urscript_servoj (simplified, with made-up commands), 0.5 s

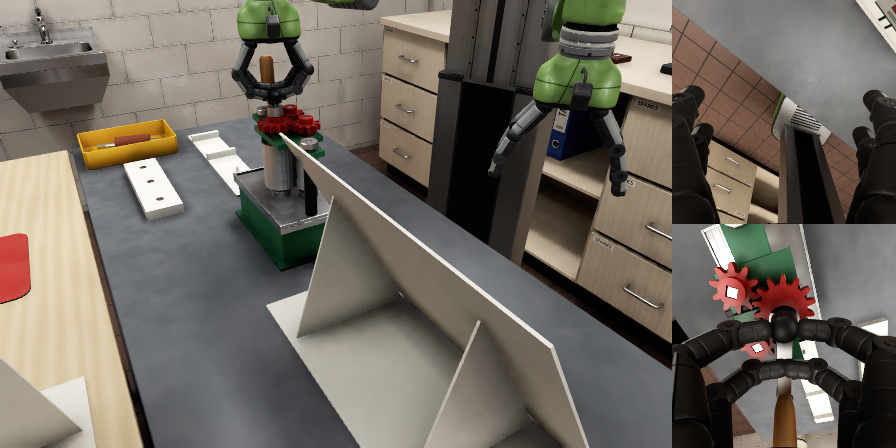R joints -13 7 65 45 109 161 158, 550 -90 1095, 0 0 -100, 81 -59 0, 16, tips 19 -15 130, 18 17 131, -18 5 130, -18 -5 131. L joints 20 -20 80 56 114 155 -158, 455 337 1059, 0 0 -100, 32 -95 0, 126, tips 18 74 147, 18 -74 147, -18 -74 147, -18 74 147. Torso joints 837. Base. Camera 1094 508 1345, -65 -56 -52, -65 76 -1
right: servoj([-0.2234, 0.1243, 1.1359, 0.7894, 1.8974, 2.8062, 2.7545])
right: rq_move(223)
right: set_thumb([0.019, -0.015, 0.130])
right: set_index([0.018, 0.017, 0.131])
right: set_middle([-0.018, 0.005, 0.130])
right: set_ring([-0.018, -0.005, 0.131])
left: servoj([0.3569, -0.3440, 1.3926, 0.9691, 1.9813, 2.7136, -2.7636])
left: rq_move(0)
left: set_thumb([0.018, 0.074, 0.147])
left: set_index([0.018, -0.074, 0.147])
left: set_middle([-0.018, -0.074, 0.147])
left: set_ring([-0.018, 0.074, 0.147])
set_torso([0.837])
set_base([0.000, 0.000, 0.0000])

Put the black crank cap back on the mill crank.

right: servoj([-0.2238, 0.1281, 1.0971, 0.8202, 1.9130, 2.7883, 2.7714])
right: rq_move(253)
right: set_thumb([0.019, 0.000, 0.122])
right: set_index([0.018, -0.006, 0.116])
right: set_middle([-0.018, -0.017, 0.114])
right: set_ring([-0.018, 0.018, 0.114])
left: servoj([0.3566, -0.3430, 1.3922, 0.9684, 1.9812, 2.7136, -2.7635])
